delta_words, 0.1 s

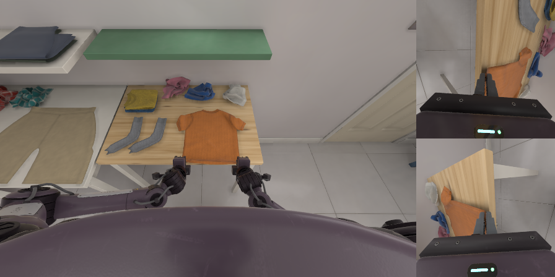R 148 695 292, 1 74 68, -1 68 -74, 3. L -120 694 294, 1 74 68, 1 -68 74, 4. Base. Head 0 58. Camera 720, 0 85 53, 100 0 0

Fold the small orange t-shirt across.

R right 1 down 2 near 1 tipaway 1 open 2 L down 2 tipaway 1 open 2 B500500500
